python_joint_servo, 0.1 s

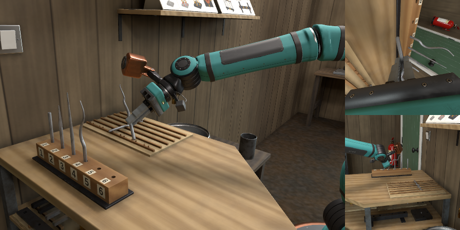R joints -10 0 107 49 37 -8, 764 231 983, 56 56 -61, -2 74 67, 8. Base. Camera 409 942 1282, 29 -90 -33, -95 -32 4
arm.servo_j([-0.182, 0.001, 1.860, 0.855, 0.638, -0.138])
arm.gripper.move(0.008)
base.move(0.000, 0.000, 0.000)

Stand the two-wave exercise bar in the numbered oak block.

arm.servo_j([-0.200, 0.015, 1.871, 1.078, 0.652, -0.652])
arm.gripper.move(0.000)
base.move(0.000, 0.000, 0.001)
